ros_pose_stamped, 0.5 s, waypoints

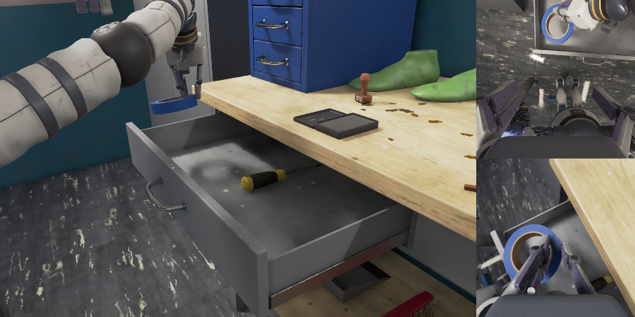R 563 111 921, 23 38 -90, 85 -52 0, 20. L 383 136 1110, 0 0 -100, 0 -100 0, 120. Camera 154 -714 1152, 50 76 -41, 83 -56 -5
right_pose: {position: {x: 0.5631, y: 0.1107, z: 0.9208}, orientation: {x: -0.851, y: -0.475, z: -0.196, w: 0.111}}
right_gripper: {position: 0.0196}
left_pose: {position: {x: 0.3831, y: 0.1358, z: 1.1102}, orientation: {x: 1.000, y: 0.001, z: 0.001, w: 0.001}}
left_gripper: {position: 0.1200}

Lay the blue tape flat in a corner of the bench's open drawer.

right_pose: {position: {x: 0.5471, y: 0.1349, z: 0.8221}, orientation: {x: -0.827, y: -0.514, z: -0.191, w: 0.119}}
right_gripper: {position: 0.0100}
left_pose: {position: {x: 0.3831, y: 0.1354, z: 1.1103}, orientation: {x: 1.000, y: 0.000, z: 0.001, w: 0.001}}
